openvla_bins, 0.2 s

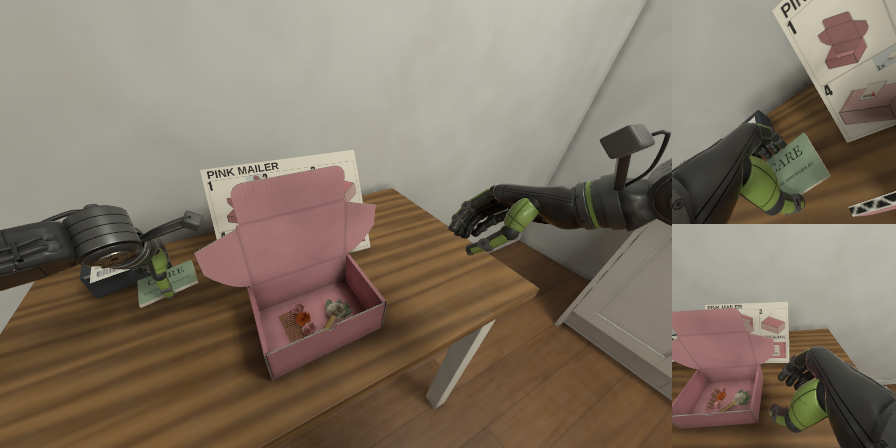R 209 20 401, -64 64 42, -10 -62 78, 34, tips 15 22 125, 21 71 126, 4 72 125, -12 72 122, -27 74 109. L -354 113 519, -2 80 60, 56 51 -66, 70, tips 15 -4 125, 21 -89 125, 4 -89 126, -13 -87 122, -27 -85 110. Base. Camera 1332, 0 -82 -58

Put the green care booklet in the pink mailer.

128 128 128 128 128 128 91 128 128 128 128 128 128 128 128 128 128 128 128 128 128 128 148 141 98 128 125 126 146 128 128 128 128 128 128 128 128 128 128 128 128 128 128 128 128 128 128
